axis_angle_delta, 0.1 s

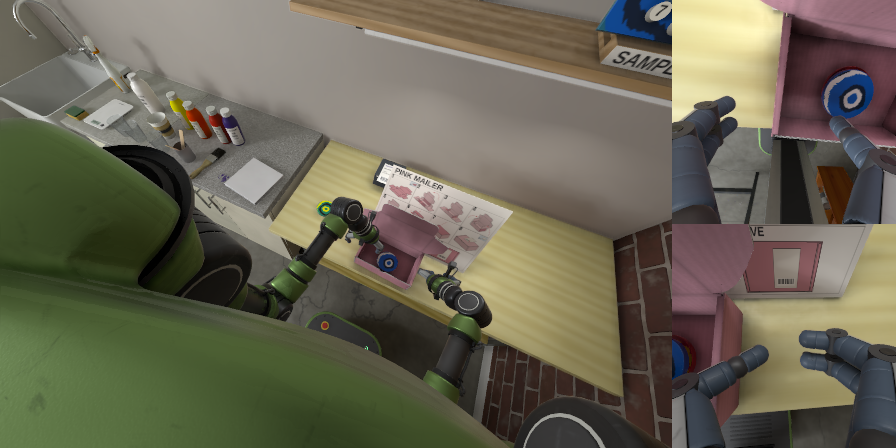R 457 -203 83, 59 -6 -81, 1 -100 8, 28, tips 0 -23 129, 12 22 131, -12 22 130. L 436 84 113, 9 -1 -100, -3 -100 1, 96, tips 0 57 145, 12 -57 147, -12 -56 146. Base. Camera 89 29 916, 42 21 -89, 45 -90 0

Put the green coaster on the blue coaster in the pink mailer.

right position: 0.0 0.0 0.0; gripper: 2.8; thumb: 0.0 0.0 0.0; index: 0.0 0.0 0.0; middle: 0.0 0.0 0.0
left position: 0.0 7.0 0.1; rotation: 0.41 -0.09 0.91 1.7; gripper: 9.7; thumb: 0.0 0.1 0.0; index: 0.0 -0.1 0.0; middle: 0.0 -0.1 0.0
base: 0.0 0.0 0.0
